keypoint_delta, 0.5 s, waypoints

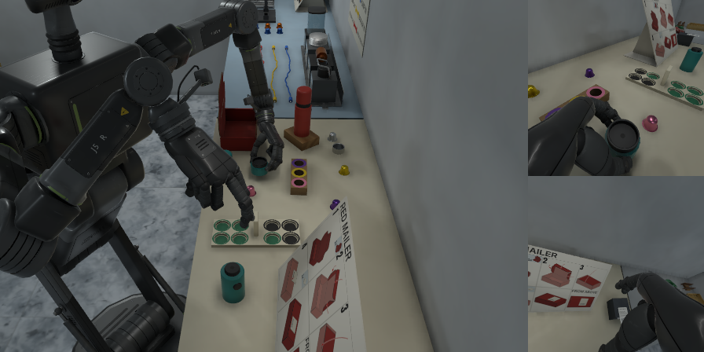R -74 521 597, 0 100 0, 83 0 -56, 96, tips 15 -12 123, 24 105 124, 6 106 125, -10 40 66, -22 39 59. L -6 931 1267, -40 76 -51, -78 0 62, 50, tips 15 -14 124, 24 -80 125, 6 -79 125, -10 -43 56, -22 -42 51. Base. Camera 1778, 0 61 79, 100 0 0

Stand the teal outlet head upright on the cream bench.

R500500500500500500500500500t500500500i499500500m500500500r500500500l500500500 L500514500512500490488500509t502466491i498520497m500514496r500500500l500500500 B500500500
